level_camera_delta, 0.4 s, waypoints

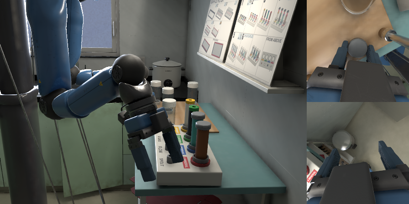R 29 308 546, 36 88 -30, -63 0 -78, 94. L -12 454 1236, 19 97 -15, -63 0 -78, 46. Base. Camera 486, 1 28 96, 100 -2 0

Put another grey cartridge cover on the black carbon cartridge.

R500500500 L511363484500498493495 B500500500
